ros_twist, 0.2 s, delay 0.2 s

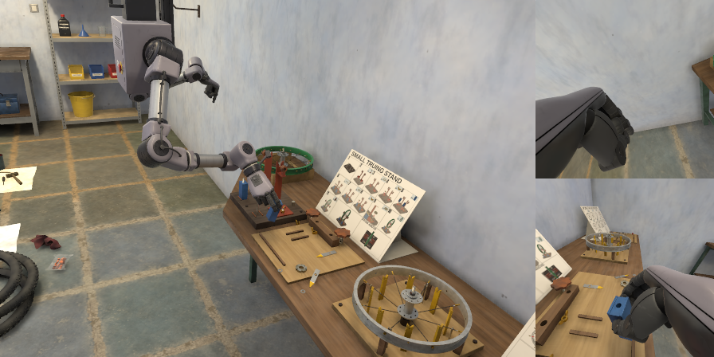R 339 -556 154, 47 -11 -88, -21 -98 1, 30, tips 15 24 124, 22 69 125, 5 69 125, -12 43 55, -28 40 51. L 440 419 282, 0 0 -100, -93 -37 0, 0, tips 21 -44 81, 20 -47 125, 5 -44 74, -11 -40 66, -27 -38 60. Base. Camera -304 -1697 871, 42 80 -42, 90 -44 6

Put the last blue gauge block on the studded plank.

right_twist: {linear: {x: 0.001, y: 0.180, z: 0.060}, angular: {x: -0.08, y: -0.47, z: 0.26}}
right_gripper: {position: 0.016}
right_thumb: {thumb_x: 0.000, thumb_y: 0.000, thumb_z: 0.000}
right_index: {index_x: 0.000, index_y: 0.000, index_z: 0.000}
right_middle: {middle_x: 0.000, middle_y: 0.000, middle_z: 0.000}
right_ring: {ring_x: 0.000, ring_y: 0.000, ring_z: 0.000}
right_little: {little_x: 0.000, little_y: 0.000, little_z: 0.000}
left_twist: {linear: {x: 0.000, y: 0.000, z: 0.000}, angular: {x: 0.00, y: 0.00, z: 0.00}}
left_gripper: {position: 0.000}
left_thumb: {thumb_x: 0.000, thumb_y: 0.000, thumb_z: 0.000}
left_index: {index_x: 0.000, index_y: 0.000, index_z: 0.000}
left_middle: {middle_x: 0.000, middle_y: 0.000, middle_z: 0.000}
left_ring: {ring_x: 0.000, ring_y: 0.000, ring_z: 0.000}
left_little: {little_x: 0.000, little_y: 0.000, little_z: 0.000}
cmd_vel: {linear: {x: 0.000, y: 0.002}, angular: {z: 0.00}}
